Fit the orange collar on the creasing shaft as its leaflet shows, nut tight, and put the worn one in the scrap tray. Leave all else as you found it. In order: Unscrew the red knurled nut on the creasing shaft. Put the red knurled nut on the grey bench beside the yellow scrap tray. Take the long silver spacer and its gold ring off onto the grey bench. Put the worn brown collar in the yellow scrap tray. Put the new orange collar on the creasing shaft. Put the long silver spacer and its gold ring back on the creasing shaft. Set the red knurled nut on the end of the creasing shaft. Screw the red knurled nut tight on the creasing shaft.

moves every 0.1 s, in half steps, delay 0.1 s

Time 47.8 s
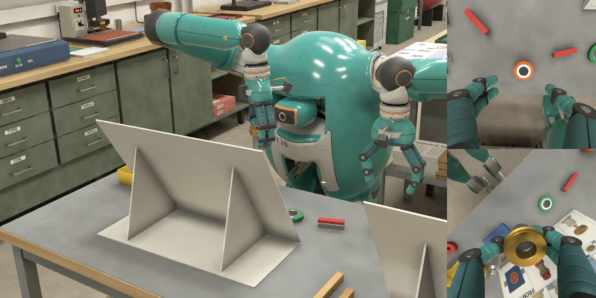C521 R518620577502600491523491403029t500477644i512522646m488523646e458557630 L585631537500600500417500556078t500548645i512453647m488453647e657581555

R500608500499548499500e502540477
R499606501500532500500e502544477
R500590500e501540482
R500572500499504499500e499538486
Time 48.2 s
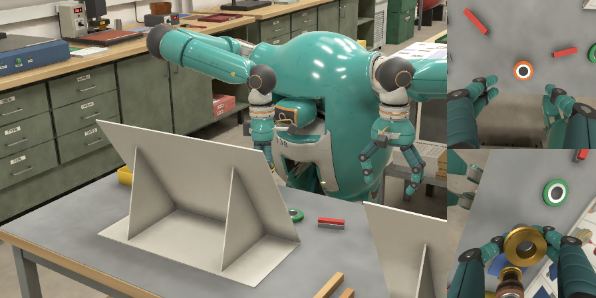C521 R518645577499600491492491401029t500477644i512522646m488523646e460567624 L585631537500600500417500556078t500548645i512453647m488453647e657581555

R500552503e498530490
R501528501e500516494
R500516500e501510496
R500508500e501506499
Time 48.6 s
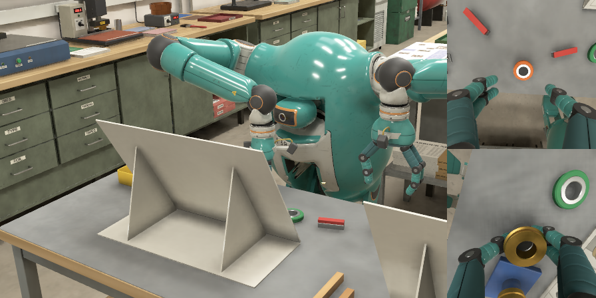C521 R518654577499600490492490401029t500477644i512522646m488522646e460572622 L585631537500600500417500556078t500548645i512453647m488453647e657581555

R500502500
hold
hold
hold
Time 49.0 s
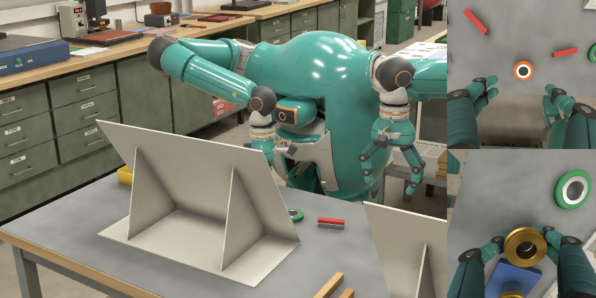C521 R518654577499600490492490401028t500477644i512522646m488523646e460572622 L585631537500600500417500556078t500548645i512453647m488453647e657581555

R500498500
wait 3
R500500500t500523491i500482494m500482494
Rt500508498i500494499m500494499
Rt500499500i500501500m500501500
Rt500498500i500502500m500502500
Rt500497500i500503500m500503500
Rt500497500i500504500m500504500
Rt500487500i500513500m500512500
